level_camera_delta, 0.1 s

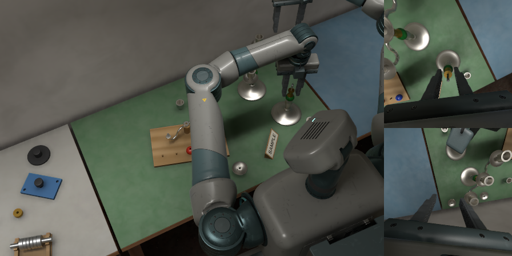R 279 1143 1175, 0 100 0, -99 0 -11, 67. L 286 1257 975, 0 100 0, 100 0 4, 36. Base. Camera 1388, -4 83 55, 100 5 0

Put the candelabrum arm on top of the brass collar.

R500500500 L500460500500500500500 B500500500
